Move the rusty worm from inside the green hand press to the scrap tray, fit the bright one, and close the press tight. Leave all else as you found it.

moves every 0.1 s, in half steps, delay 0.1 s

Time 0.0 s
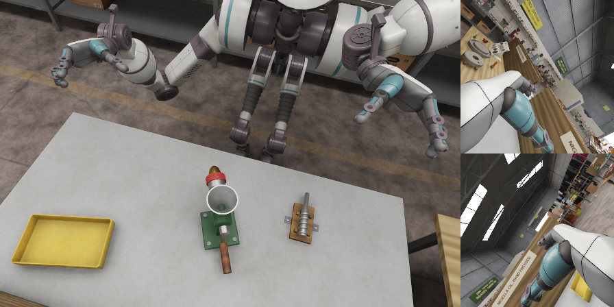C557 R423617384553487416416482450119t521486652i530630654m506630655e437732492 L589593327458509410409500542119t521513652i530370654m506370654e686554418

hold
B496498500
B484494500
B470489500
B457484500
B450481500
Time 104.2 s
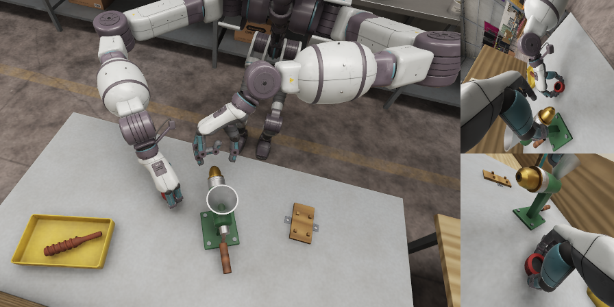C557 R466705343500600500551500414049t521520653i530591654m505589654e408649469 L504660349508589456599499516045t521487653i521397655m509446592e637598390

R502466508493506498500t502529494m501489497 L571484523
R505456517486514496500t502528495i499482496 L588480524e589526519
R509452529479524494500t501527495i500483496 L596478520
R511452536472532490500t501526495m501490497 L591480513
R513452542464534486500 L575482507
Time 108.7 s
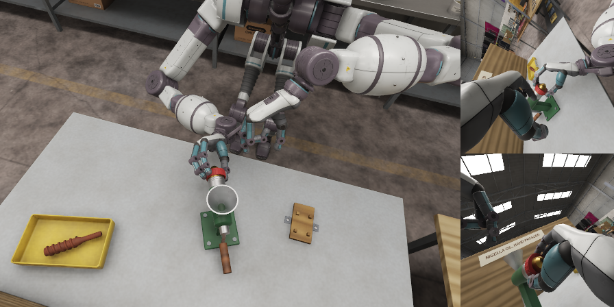C557 R501674344518499402423438486049t521520653i530590654m506588654e438722481 L535653355508589456599499516045t521487653i521397655m509446592e668605399

Rt503536492i499479495
Rt503537491m500488497
Rt503538491i500478495
hold
R505502488501498498500t503535492i500480495m501489497
R505502488503498491500t503532493i499482496m501490498
R507502488506498479500t503529494i499484496m501491498
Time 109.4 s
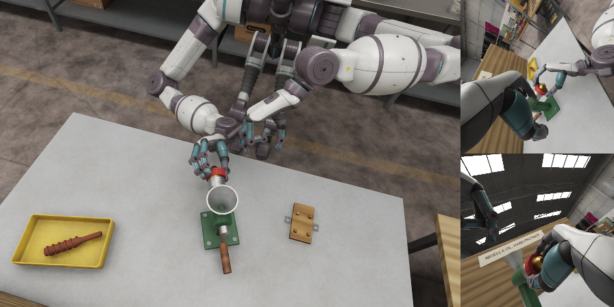C557 R501674344518499402423438487049t521520653i530590654m505588654e438723481 L535652355508589456599499516045t521487653i521397655m509446592e669605399

R507502488509498460500t503527495i499485497e539522482
R505502494513498438500t503525496m500491498e557532481
R504502493517498418500i499485497e578542475
R504502493518500407500e593544470
R505500496518500413500 L501502498
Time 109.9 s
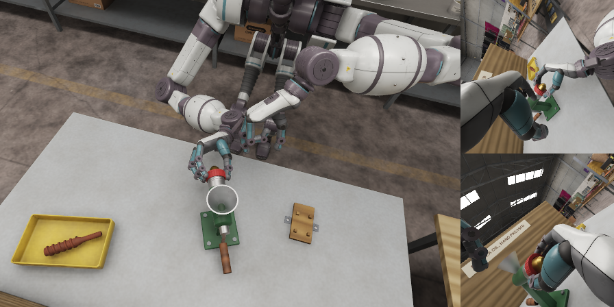C557 R501674343518499402404480482050t521520653i530591654m505590654e450730477 L535653355508589456599499516045t521487653i521397655m509446592e669605399

R504500501516500426500e576528475
R503500503512500449500
R504498505507500469500e550520493
R504498505504498484500
hold
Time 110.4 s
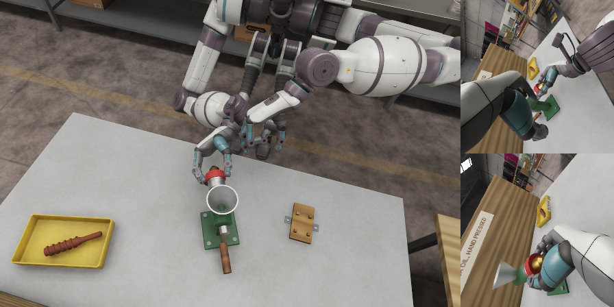C557 R501674343518500402409538484050t522521653i529592654m505590654e469737472 L535653354508590456599499516045t521487653i521397655m509446592e669605399

hold
R503498503498500501500t501517497i500488498m501492498
R501498502t500506499i500496499m500497499
R496496499t500499500i500501500m500501500
R490494495
